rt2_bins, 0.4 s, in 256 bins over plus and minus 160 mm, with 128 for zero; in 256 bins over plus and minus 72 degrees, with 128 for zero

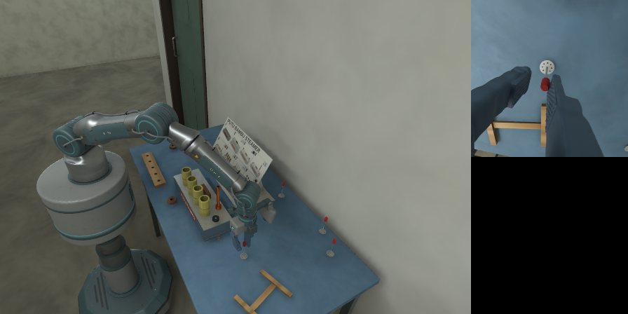R 487 -534 85, 0 0 -100, 100 5 0, 26. Base. Camera 113 -1123 1009, 39 70 -60, 88 -47 1

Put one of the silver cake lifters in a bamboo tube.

0 128 128 128 128 128 128 254 128 128 128
